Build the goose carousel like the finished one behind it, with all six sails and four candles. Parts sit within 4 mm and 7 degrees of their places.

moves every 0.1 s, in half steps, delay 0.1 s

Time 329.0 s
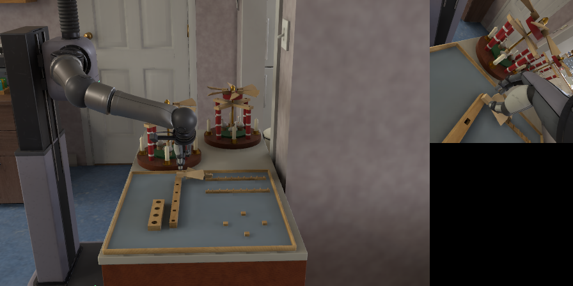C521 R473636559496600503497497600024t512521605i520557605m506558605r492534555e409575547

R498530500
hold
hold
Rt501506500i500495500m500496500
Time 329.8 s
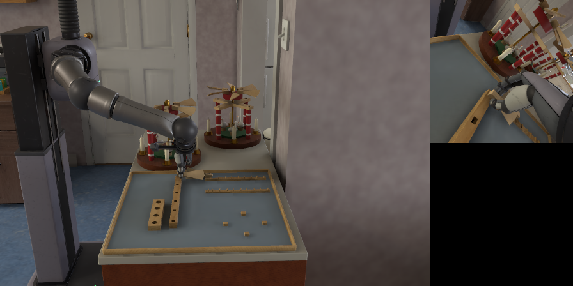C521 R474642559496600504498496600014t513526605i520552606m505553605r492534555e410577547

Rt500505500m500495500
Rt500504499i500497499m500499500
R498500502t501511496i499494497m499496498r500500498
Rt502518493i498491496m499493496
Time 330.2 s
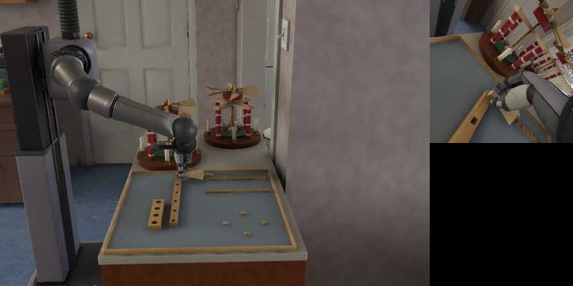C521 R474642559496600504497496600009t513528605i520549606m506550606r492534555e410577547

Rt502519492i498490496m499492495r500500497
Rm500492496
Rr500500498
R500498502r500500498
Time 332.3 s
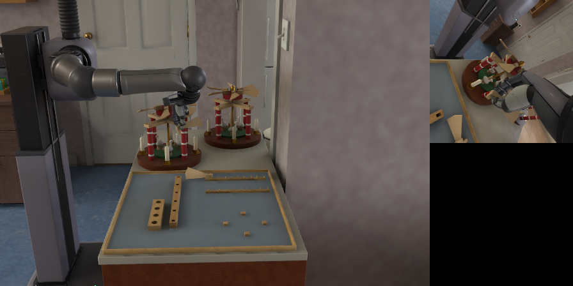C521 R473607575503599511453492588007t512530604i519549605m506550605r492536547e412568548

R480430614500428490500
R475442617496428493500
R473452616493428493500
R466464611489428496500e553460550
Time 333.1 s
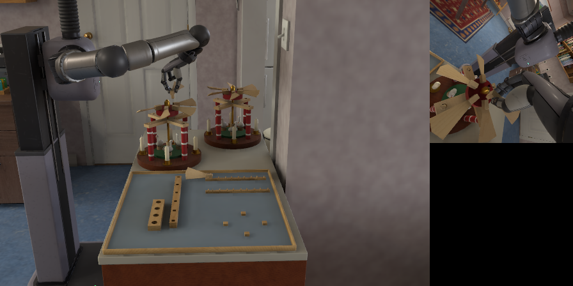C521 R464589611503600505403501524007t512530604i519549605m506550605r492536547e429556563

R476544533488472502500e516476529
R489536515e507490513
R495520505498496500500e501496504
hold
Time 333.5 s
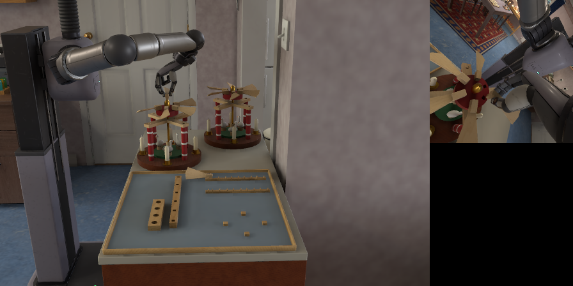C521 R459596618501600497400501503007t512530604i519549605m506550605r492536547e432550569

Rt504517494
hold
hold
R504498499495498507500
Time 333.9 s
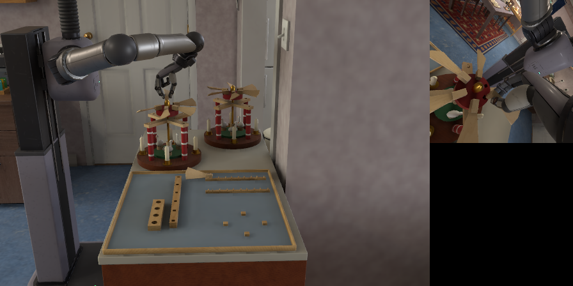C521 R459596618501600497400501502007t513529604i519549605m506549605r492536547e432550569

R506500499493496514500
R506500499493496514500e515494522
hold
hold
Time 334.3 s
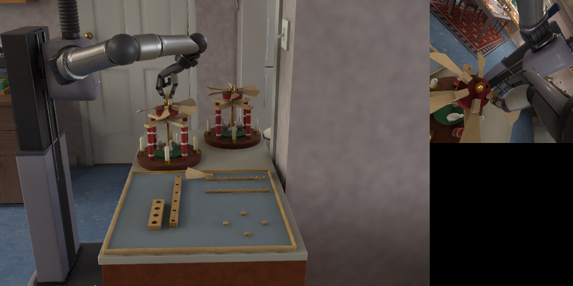C521 R459597618495600493400495501007t513529604i519549605m506549605r492536547e434550571

hold
hold
hold
hold
hold
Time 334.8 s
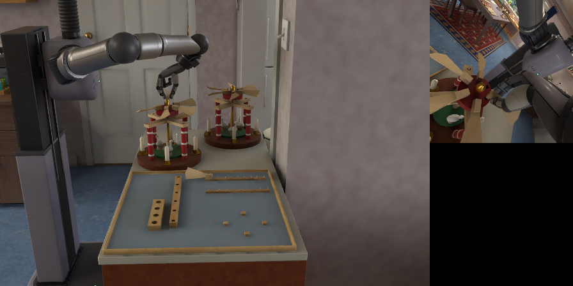C521 R459597617494600493400494500007t513529604i519549605m506549605r492536547e434549572

R498500502
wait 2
R498500502500498498500
R496500503502496498500
R497500505501494496500t502518493e496490501
R496502503502496498500e495484503
R498504502e497484505
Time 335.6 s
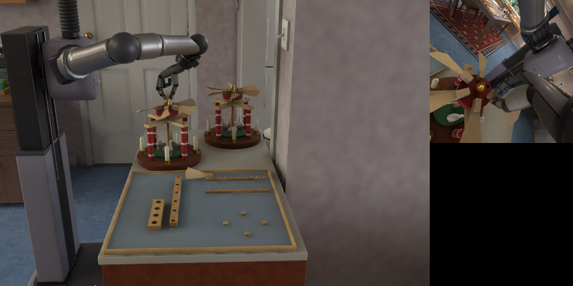C521 R459597618496600493400495499007t513529604i519549605m506549605r492536547e434549572

R498506502
R498508502
R498510502
R498512502
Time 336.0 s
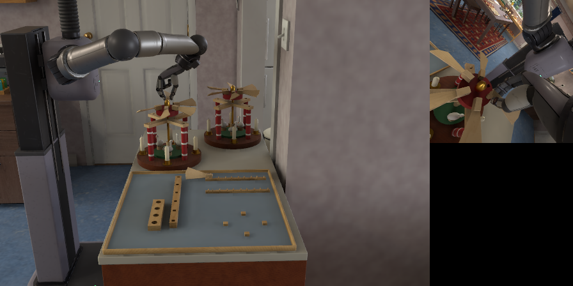C521 R459598618496600494400496498007t512529604i519549605m506549605r492536547e434547572

R498512502
R496510503
R496510503500498500500
R498508502
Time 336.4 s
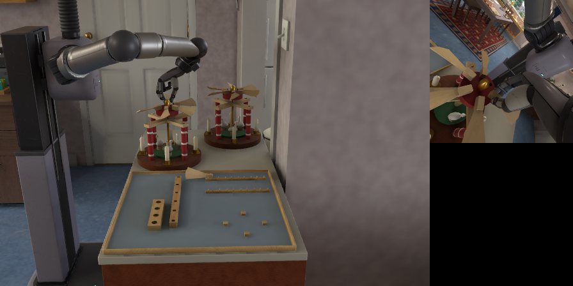C521 R459600618496600494400496498007t512529604i519549605m506549605r492536547e434548572

hold
hold
hold
Rt502513495i499493497m499494497
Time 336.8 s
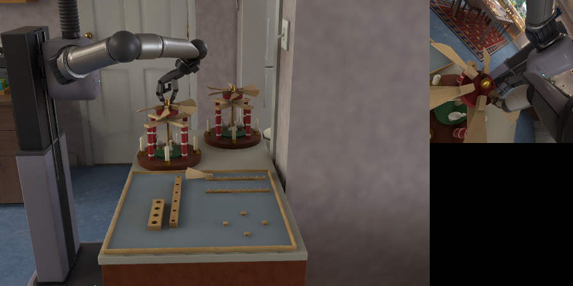C521 R459601618496600494400496497007t512529604i519549605m506549605r492536547e434549572

Rt501505499i500498499m500498499
Rt500499500i500501500m500501500
Rt500498500i500502500m500502500
Rt500497500i500503500m500503500
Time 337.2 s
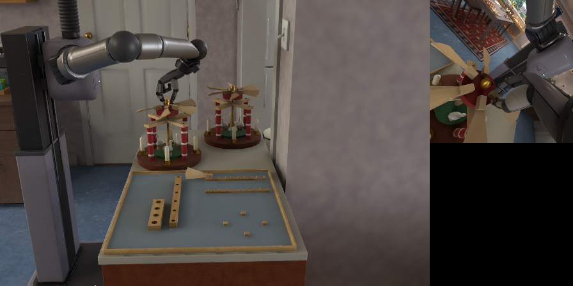C521 R459601618496600494400496497009t512528605i520550605m506550605r492536547e434549572

Rt500496500i500504500m500504500
Rt500496500i500505500m500504500r500499504
Rr500498505
Rr500498506
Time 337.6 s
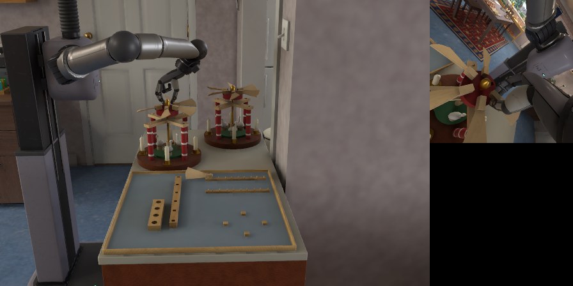C521 R459601618496600494400496497017t512524605i520554605m506554605r492536548e434549572

Rr500499504
R498496502r500500503
R498476502r500500502
R502456500502502498500t501503500i500497500m500498500
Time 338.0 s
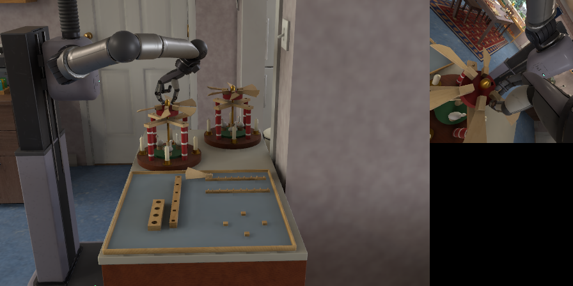C521 R459601618496600494400496497020t512523604i520556605m506556605r492534554e434549572

R519438484507514493500t501505499i500497499
R538434464512528487500t500502500i500498500
R559440439518544480500t501506498i500497499m499497499
R570456421521556475500t500499500i500501500m499500500
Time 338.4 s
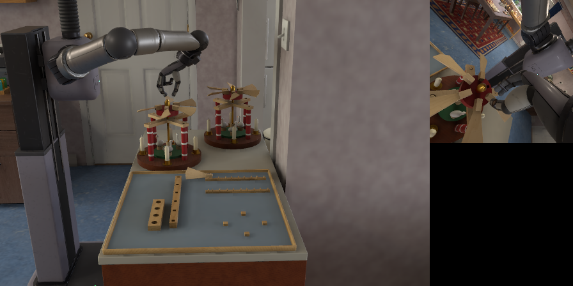C521 R462593615499600497400499503015t513526604i520553605m506554605r492534555e432546571

R569486406522562469500t500505499i500498499m500497499
R561518398522564467500t501509497i499496499m500495498r500500498
R550550394517562464500t501514495i499493498m500493497
R538572394515560464500t499494501i500502501m500503501r500500501
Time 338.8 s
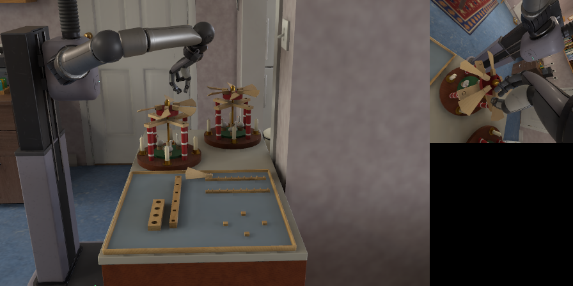C521 R475589601516598508408512538007t513531603i519551604m505550604r492534555e424548561

R526590397509560463500t499490504
R517600403507560462500t499489504
R508608411502560461500
R499612423500560461500
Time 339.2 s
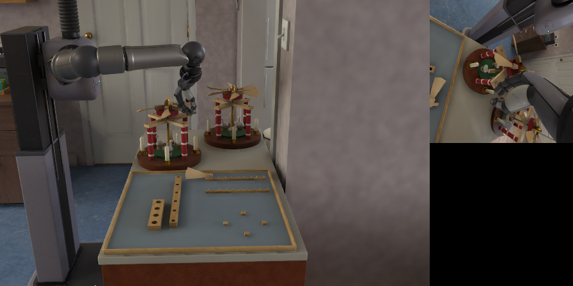C521 R481603583539592505432525569013t512527604i519553605m505553605r492534555e411557549

R479610445496562460500
R459606472494564460500
R441602500490564461500
R437594519490558463500
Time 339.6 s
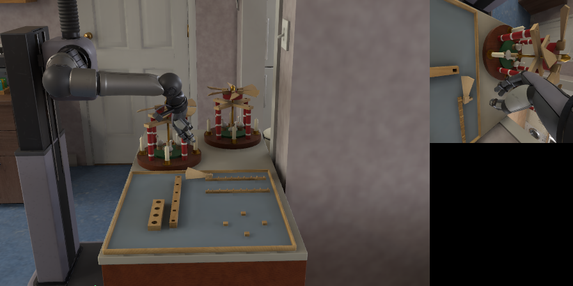C521 R480622571558580486468538587015t512526605i519553605m505553605r492534556e393568541

R461578518492542471500
R491562506496526480500
R509538496
R511520496
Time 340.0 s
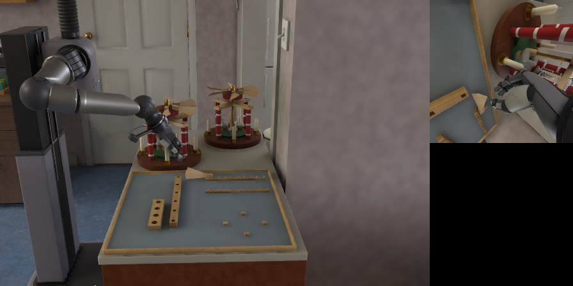C521 R472636572564568465501545589015t512526605i519553605m505553605r492534556e381575540

hold
hold
hold
hold
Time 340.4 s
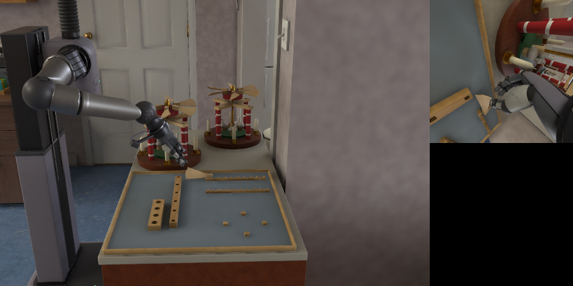C521 R474639571564567464503545589015t512526605i519553605m505553605r492534556e382574540

hold
R502498500
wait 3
R511510496
R522520487
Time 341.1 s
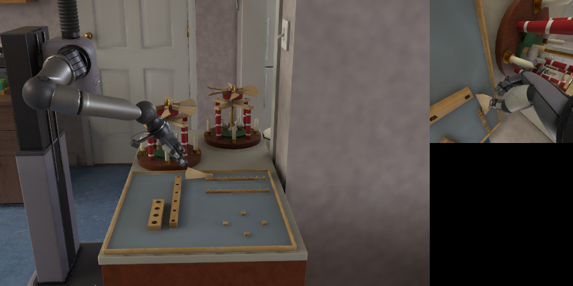C521 R474639571564567464503545589015t512526605i519553605m505553605r492534556e383574540

R531530483
R533528483
R524520489502500500500
hold
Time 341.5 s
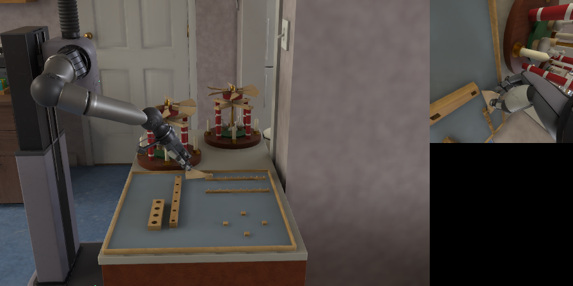C521 R479643568564567464503545589015t512526605i519553605m505553605r492534556e388572540

hold
Rt500506499i500497500m500497500
Ri500496500m500496500
Rt500506500i500496500m500496500
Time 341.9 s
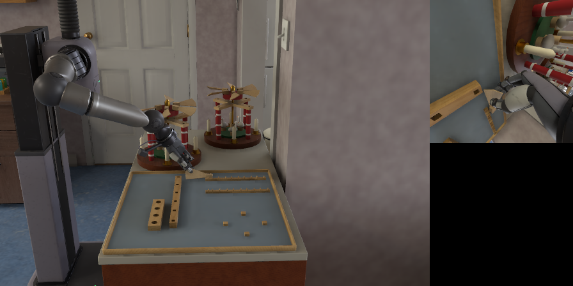C521 R480644567564568464503544590011t512528604i519552605m505552605r492534556e390572540

Ri500495500m500496500
Rt500503500i500495500m500496500
Rt500504500i500495500m500496500
Rt500505500i500495500m500496500
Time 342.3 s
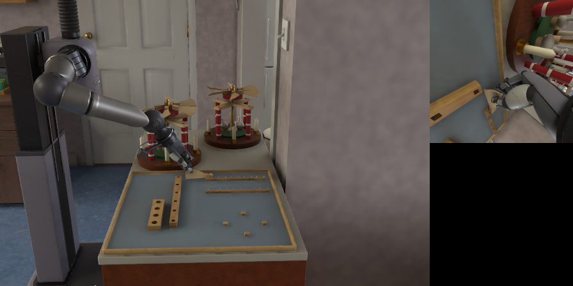C521 R480644567564568464503544590001t513532605i520546605m505547605r492534556e390572540

Rt500503499i500499499m500499499
Rt501510496i499496498m500497498r500500498
Rt502516492i498494496m499494496
R500500502t502516493i498492497r500500497
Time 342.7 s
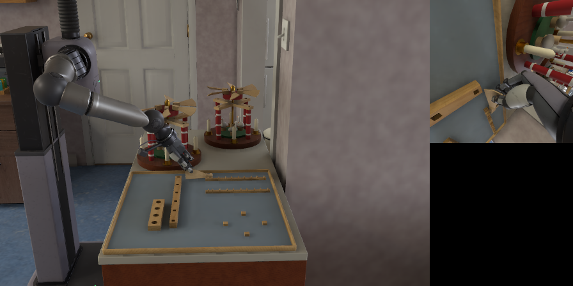C521 R480644567564568464503544590000t512534604i520545605m505546605r492534555e390572540

Rm499492496
Ri498491497r500500498
Rr500500498
R500496502r500500498
R500484502
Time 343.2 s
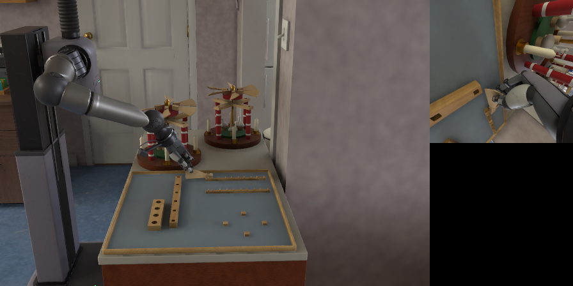C521 R480644567564568464503544590000t512535604i519544605m504546604r492534552e390572540

R500470502m500493497r500500498
R500456502
R498448502
R500448500i499491496r500501498
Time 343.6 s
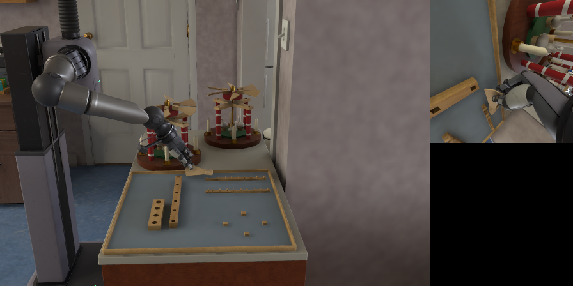C521 R480640567564568464503544590000t512535604i519545606m505546605r492534549e388572540

R498454502
R500470502
hold
Rr500501499
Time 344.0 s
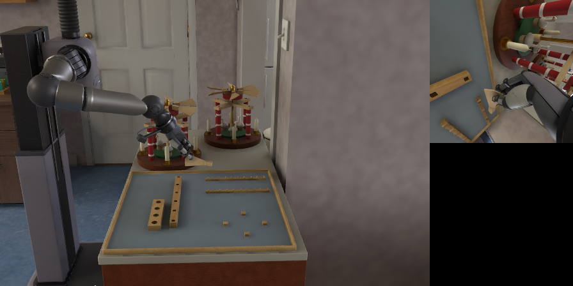C521 R480633567564568464503544590000t512535604i521544605m505546605r492535547e386573540

hold
hold
B496500500
B483500500
B467500500
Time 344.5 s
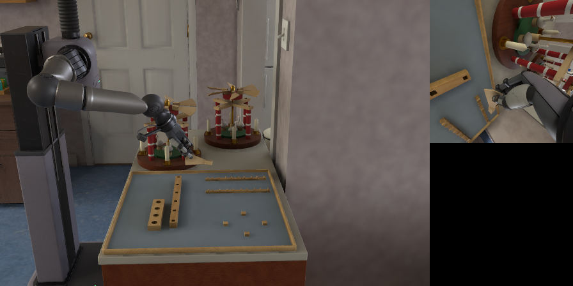C521 R480632567564568464503544590000t512535604i521544605m505546605r492536547e385573540

B454500499
B451500499
B458500499
B473500500
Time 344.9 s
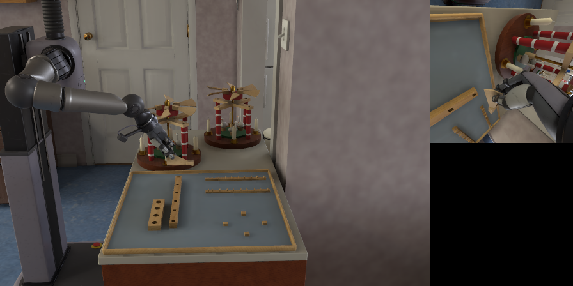C521 R463632567565568464504544590000t512535604i521544605m505546605r492536547e369573539

hold
hold
hold
hold
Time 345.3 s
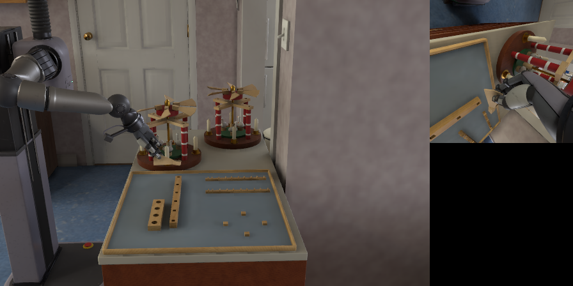C521 R456632567564568464503544590000t512535604i521544605m505546605r492536547e362572539

hold
hold
hold
hold
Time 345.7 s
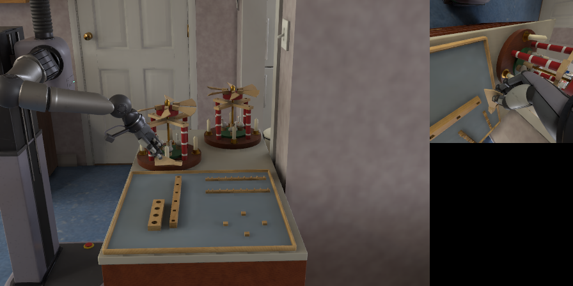C521 R457632566564568464504544590000t512535604i521544605m505546605r492536547e362573539

R493476506499498504500
R484450511496496509500
R473414520493492514500
R464392526491490518500
